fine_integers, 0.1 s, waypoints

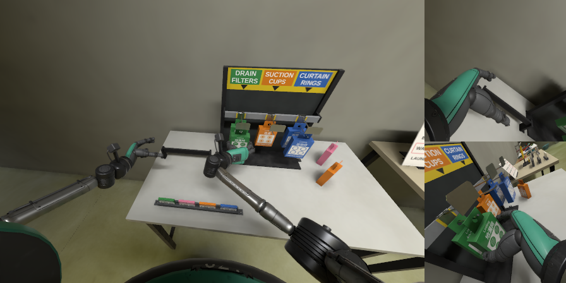R 568 -68 190, 93 -2 -37, -2 -100 0, 79, tips 16 1 124, 24 95 125, 6 96 125, -10 43 56, -22 42 51. L 509 309 188, 60 -71 -38, -76 -65 1, 96, tips 15 12 123, 24 -105 125, 6 -107 125, -10 -40 66, -21 -39 59. Base. Head 6 43. Camera 86 9 653, 72 7 -69, 10 -100 0
56813,-6845,19036,25870,-281,17558,7888,1563,136,12422,2414,9494,12517,638,9554,12529,-1027,4298,5621,-2181,4161,5073,50866,30932,18842,20640,-9515,13852,9600,1525,1233,12299,2425,-10521,12451,600,-10660,12537,-976,-3983,6606,-2105,-3868,5925,0,0,0,989,7508

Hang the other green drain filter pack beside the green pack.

56850,-6818,18879,25888,-293,17543,8213,1569,10,12415,2388,9709,12493,636,9763,12528,-1062,4247,5586,-2141,4160,5065,50821,30927,18838,20695,-9424,13911,9600,1539,1208,12315,2421,-10540,12457,690,-10578,12517,-980,-3990,6607,-2081,-3859,5921,-45,27,-10,1042,7455
